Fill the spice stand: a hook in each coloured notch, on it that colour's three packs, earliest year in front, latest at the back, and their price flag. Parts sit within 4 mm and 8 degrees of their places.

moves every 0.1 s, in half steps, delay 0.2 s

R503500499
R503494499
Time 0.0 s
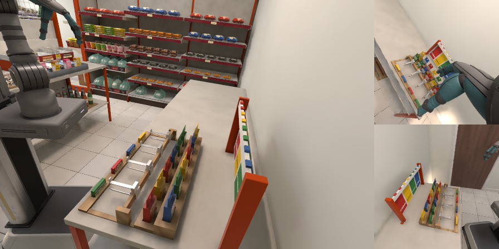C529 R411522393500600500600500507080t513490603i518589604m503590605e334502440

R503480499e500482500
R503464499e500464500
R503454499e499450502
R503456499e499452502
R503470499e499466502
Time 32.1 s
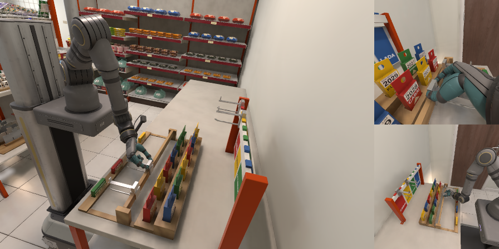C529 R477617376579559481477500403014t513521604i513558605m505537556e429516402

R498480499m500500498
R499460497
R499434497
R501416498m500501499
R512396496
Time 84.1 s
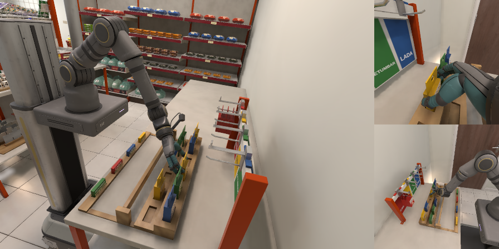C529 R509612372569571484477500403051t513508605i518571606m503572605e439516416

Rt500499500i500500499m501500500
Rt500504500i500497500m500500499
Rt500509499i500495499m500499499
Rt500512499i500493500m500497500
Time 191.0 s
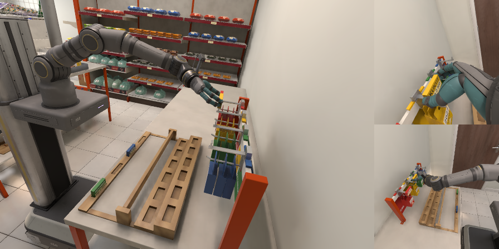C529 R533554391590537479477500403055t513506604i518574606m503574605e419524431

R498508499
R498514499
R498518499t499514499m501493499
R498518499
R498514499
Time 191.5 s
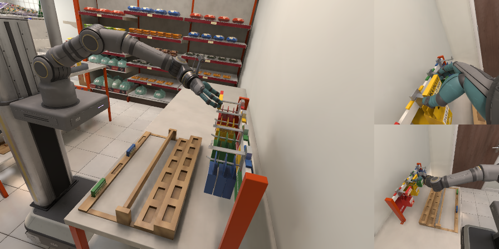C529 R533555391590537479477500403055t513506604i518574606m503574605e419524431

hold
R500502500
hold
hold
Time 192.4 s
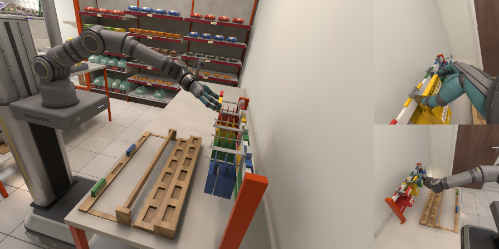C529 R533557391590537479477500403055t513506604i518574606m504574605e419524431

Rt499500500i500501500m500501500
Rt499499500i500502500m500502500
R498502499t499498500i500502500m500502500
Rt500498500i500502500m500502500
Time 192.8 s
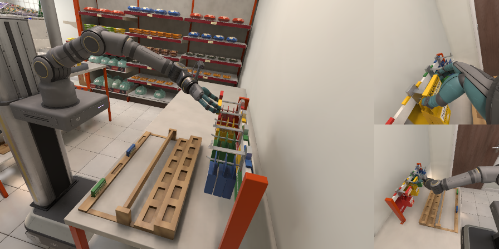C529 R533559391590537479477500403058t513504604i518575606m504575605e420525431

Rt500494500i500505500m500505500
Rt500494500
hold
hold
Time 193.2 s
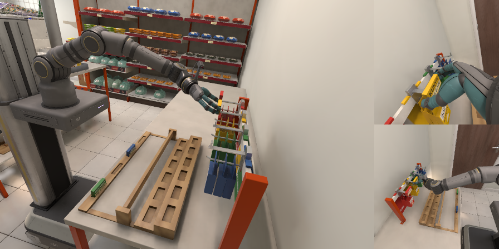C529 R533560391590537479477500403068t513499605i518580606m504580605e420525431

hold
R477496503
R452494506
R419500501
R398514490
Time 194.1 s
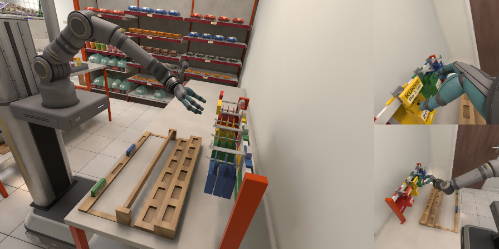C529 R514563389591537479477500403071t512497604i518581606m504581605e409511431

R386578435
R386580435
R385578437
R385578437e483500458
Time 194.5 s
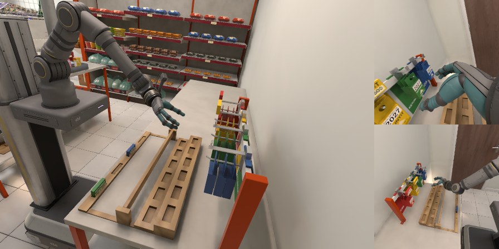C529 R496575380590537479477500403071t512497604i518581606m504581605e403507428

R385578437
R386580435
R386580435
R387580438
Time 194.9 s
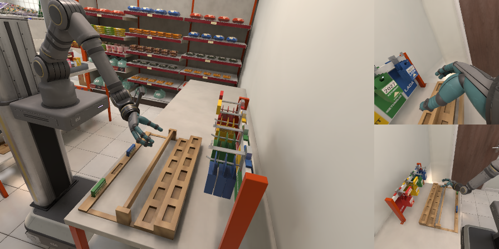C529 R478587370590537478477500403071t512497604i518581606m504581605e401507421

R387578438
R386580440
R387586449
R389592458
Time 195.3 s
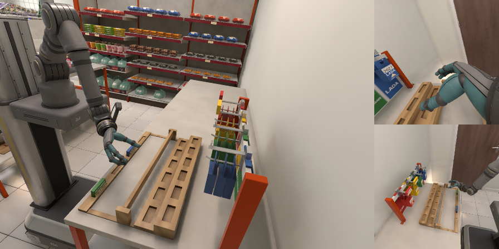C529 R460600361590537479477500403071t512497604i518581606m504581605e400512413

R396596474
R406596487
R425584497
R445566503
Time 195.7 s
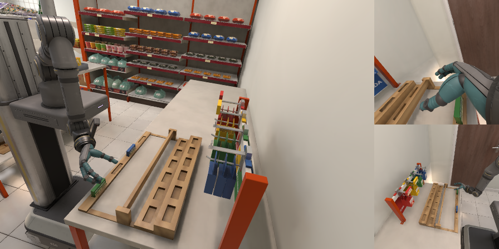C529 R444614356590537479477500403071t512497604i518581606m504581605e401522402

R468540504
hold
hold
hold
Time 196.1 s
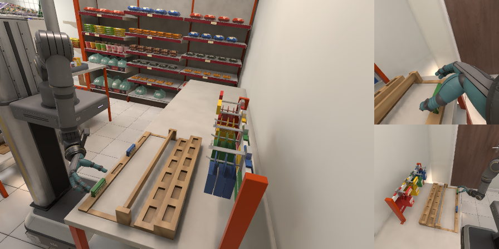C529 R437622357590537479477500403071t512497604i518581606m504581605e402530397

hold
R503516499
R504530500
R506540500
R506538500t500503500i500498500m500497500
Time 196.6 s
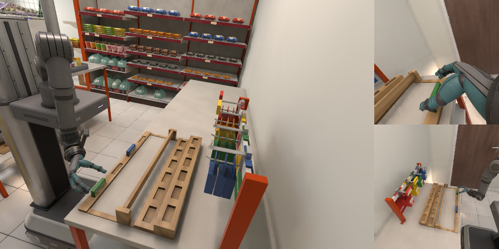C529 R437624357590537479477500403071t512497604i518581606m504581605e402532396

R504528500t500509500i500493500m500492500
Rt500502500i499500500m499500500
Rt500506500i500497500m500498500
Rt500503500i500497500m500496500
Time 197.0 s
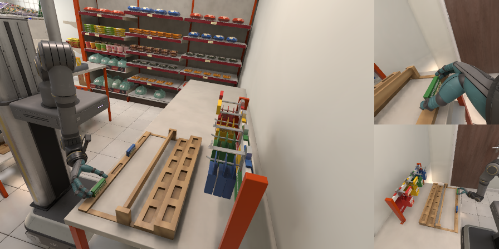C529 R438629357590537479477500403061t513502605i518577606m504576605e403537395

Rt500504500i500497500m500495500
Rt500501500i500496500m500495500
Rt500499500m500501500
Ri500501500
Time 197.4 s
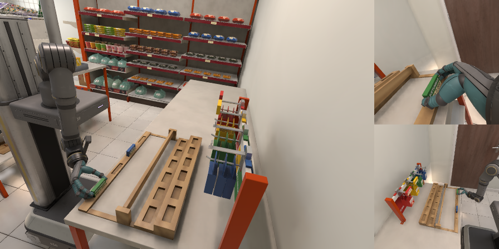C529 R438630357590537479477500403058t513504605i518575606m504574606e403537395

Rt500506500i500499500m500499500
Rt501513500i500496500m500496499
Rt501516499i500492500m500494499
Rt501513499i500491500
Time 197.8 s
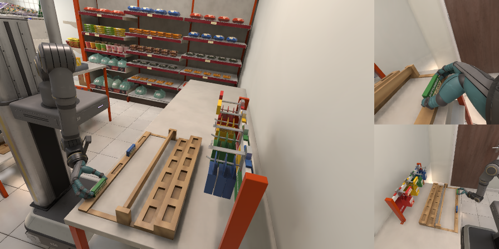C529 R438630357590537479477500403057t513505605i518574606m504575605e403537395

Rt500514499m500493499
Ri500490499
Ri500491500
hold
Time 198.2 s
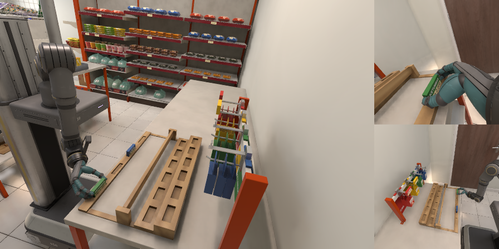C529 R438630357590537479477500403055t513506604i518574605m504574605e403537395

R501498498
R501478498
R504454500
R514420502
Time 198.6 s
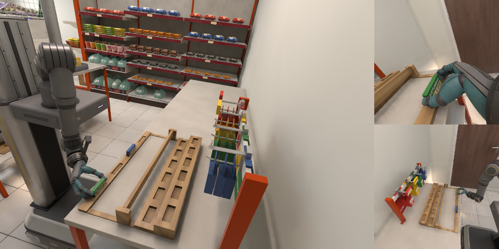C529 R438629356590537479477500403055t513506604i518574606m504574605e403536395

R533396505
R559388509
R583388515
R601394518
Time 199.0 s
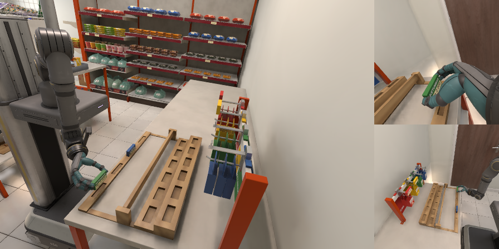C529 R442615357590537478477500403055t513506604i518574606m504574605e401523401

R609398519
R613400521
R615400520
R615400520
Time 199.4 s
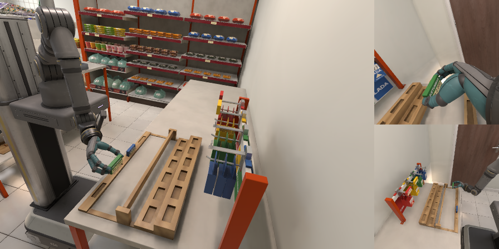C529 R457600359590537478477500403055t513506604i518574606m504574605e399512411

R615400520
R614400522
R614400522
R614400522
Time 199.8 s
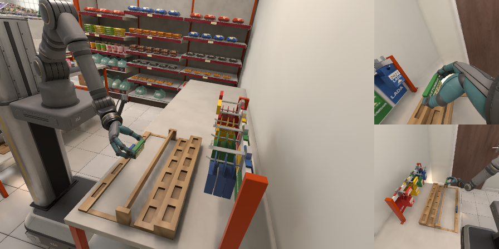C529 R475584361590537478477500403055t513506604i518573606m504574605e398506419

R615402520
R615402520
R615402520
R616404518
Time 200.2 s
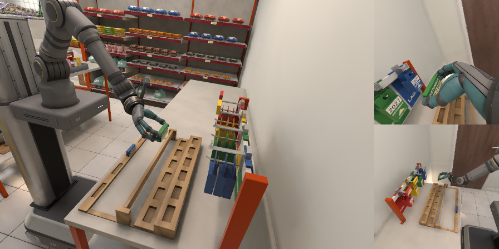C529 R493569364590537478477500403055t513506604i518573606m504574605e400506424

R617412516
R614432506
R611454498
R597474490
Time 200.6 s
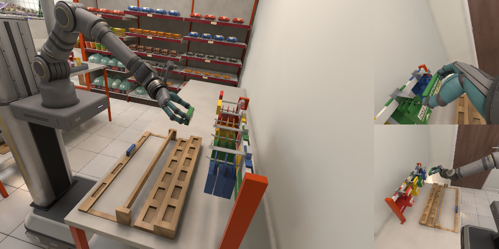C529 R511555366590537478477500403055t513506604i518573606m504574605e406510426

R583490489
R554502490
R527510492
hold
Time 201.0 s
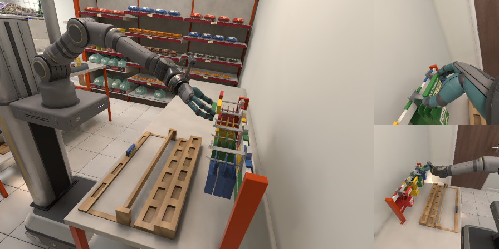C529 R525553364590538479477500403055t513506604i518573606m504574605e415521423

hold
hold
hold
hold
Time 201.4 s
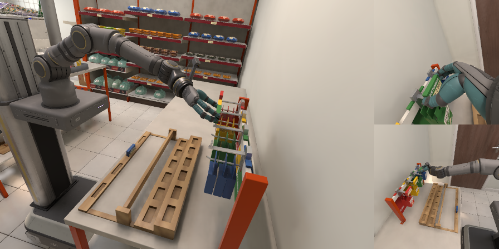C529 R526554364590537479477500403055t513506604i518573606m504574605e416523423

R500506500
R500512500
R500518500
R498518499
R498514499
hold
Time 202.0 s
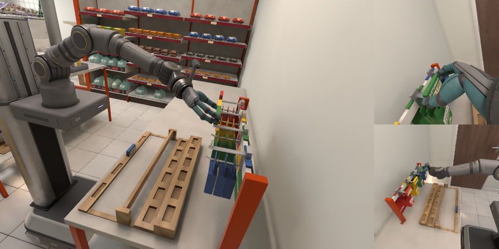C529 R526556364590537479477500403055t513506604i518573606m504574605e416523423

hold
hold
hold
R501508498
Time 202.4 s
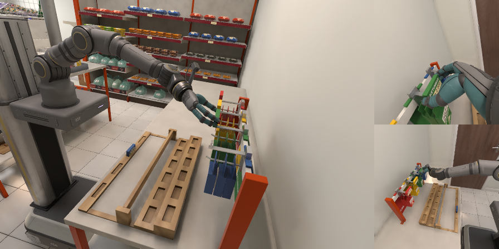C529 R526557364590537479477500403055t513506604i518573606m504574605e416524423

R501516498t501510500i499493500m500496500
R501518498t500504500i500498500m500498500
Rt500499500i500501500m500501500
Rt500499500i500502500m500501500
Rt500498500i500502500m500502500
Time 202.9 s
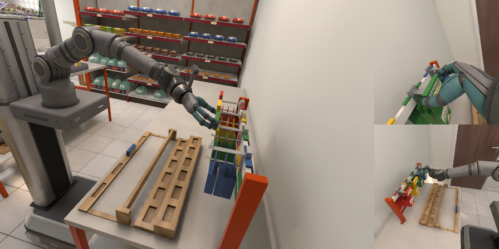C529 R526559364590537479477500403057t513505604i518574605m504574605e417525423

Rt500498500i500502500m500503500
Rt500494500i500505500m500506500
Rm500505500
hold
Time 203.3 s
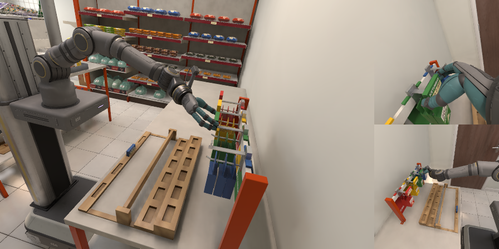C529 R526560364590537479477500403063t513502604i518577606m504578605e417525423

hold
hold
R476496505
R452496511
R423502524
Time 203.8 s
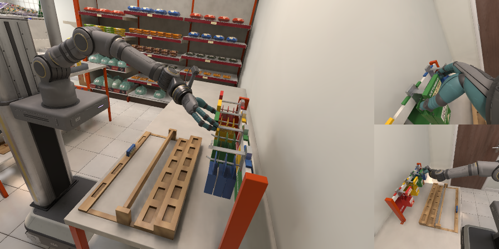C529 R526560364590537479477500403070t513498604i518580606m504581605e417524423

R403518536
R395542550
R393564560
R396580567
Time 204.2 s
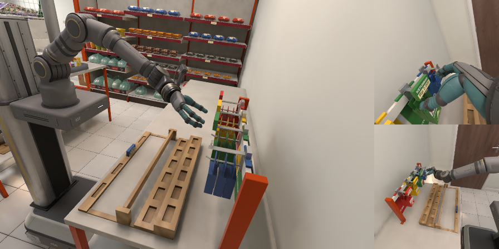C529 R513561369590537478477500403070t513497604i518580606m504581605e409513427

R397588570
R398590573
R399590571
R399590571
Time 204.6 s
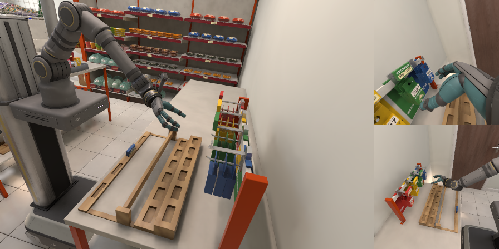C529 R497574380590537478477500403070t513497604i518580606m504581605e404507431

R401590572
R401592572
R399592571
R399590571
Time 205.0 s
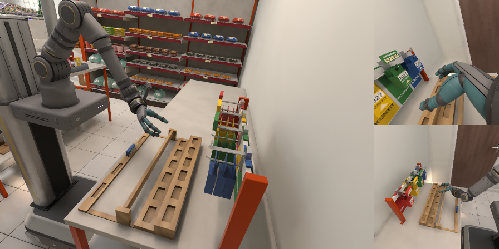C529 R482588391590537478477500403070t513497604i518580606m504581605e405507433

R400592569
R400594563
R403598557
R407600546
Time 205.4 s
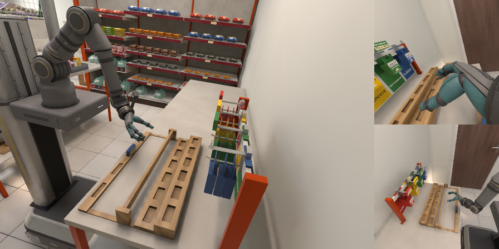C529 R467602402590537479477500403070t513497604i518580606m504581605e411512435

R414598536
R429584525
R446566515
R466540508
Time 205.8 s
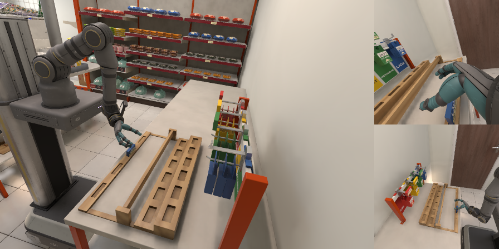C529 R453617409590537479477500403070t513497604i518580606m504581605e421525437

hold
hold
R498502499
hold
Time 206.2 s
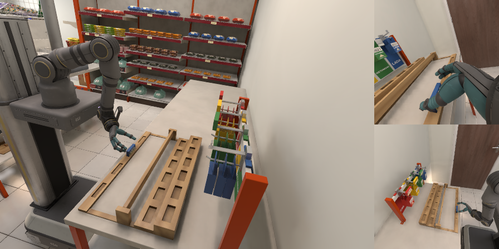C529 R449622410590537479477500403070t513497604i518580606m504581605e424531437

hold
R503514497
R505530498
R508540497
R505538498t500503500i500498500m500497500
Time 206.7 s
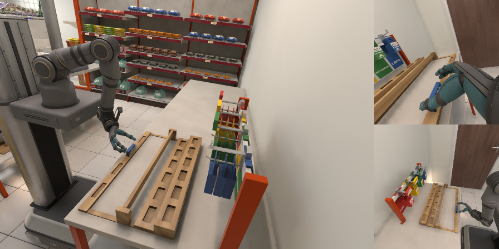C529 R450624410590537479477500403070t513497604i518580606m504581605e425533437

R505528498t500509500i500492500m500491500
R503518499t500503500i500499500m500499500
Rt500507500i500496500m500498500
Rt500503500i500498500m500496500
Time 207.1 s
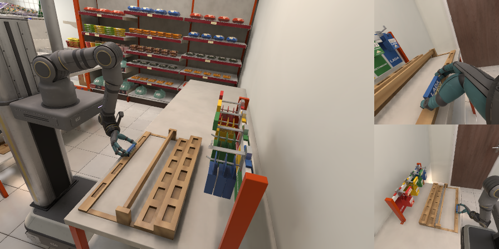C529 R450629410590537478477500403060t513503604i518575606m504576605e427538437

Rt500505500m500495500
Rt500499500i500501500m500495500
Rt500505500i500498500m500499500
Rt500511500i500495500m500498500
Rt500517499i500491500m500497500
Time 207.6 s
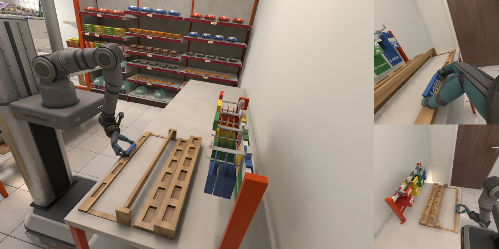C529 R450630410590537479477500403057t513504604i518575606m504574605e427539437

Rt500515499
Ri500491500m500494499
hold
Rt501514499
hold
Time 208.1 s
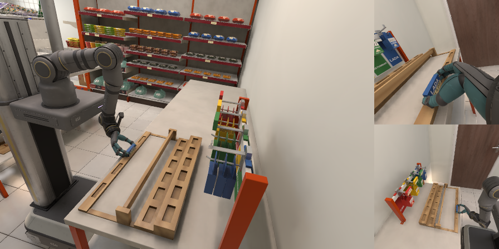C529 R450630410590537479477500403055t513507605i518574605m504575605e427539437

hold
R500478500
R502452496
R510420487
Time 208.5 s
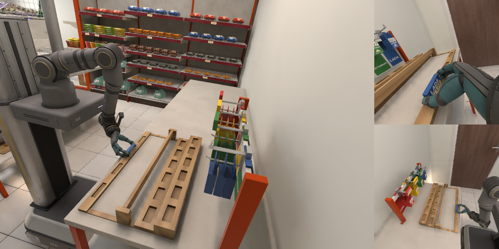C529 R450629410590537479477500403055t513507605i518574605m504575605e427538437

R521398474
R540392451
R556394432500500500500
R569402418
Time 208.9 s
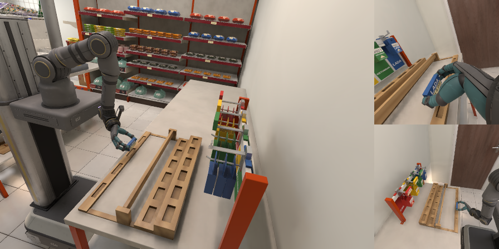C529 R453616407590537479477500403055t513507605i518574605m504575605e420524436

R574406410
R576410406
R577410404
R578410405
